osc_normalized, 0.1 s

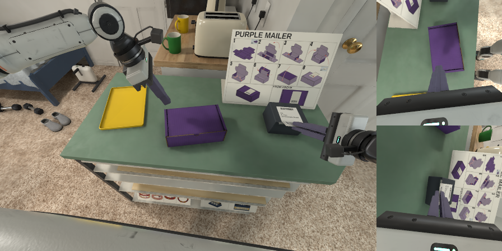R 510 -324 91, 75 21 -62, 63 2 77, 4. L 516 136 151, 13 -35 -93, -96 -27 -3, 0. Base. Head 8 52. Camera 141 10 504, 61 8 -79, 13 -99 0

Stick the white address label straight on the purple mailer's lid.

[0.000, 0.000, 0.000, 0.000, 0.000, 0.000, 1.00, 0.000, 0.000, 0.000, 0.000, 0.000, 0.000, 0.98, 0.000, 0.000, 0.000, 0.000, 0.000]
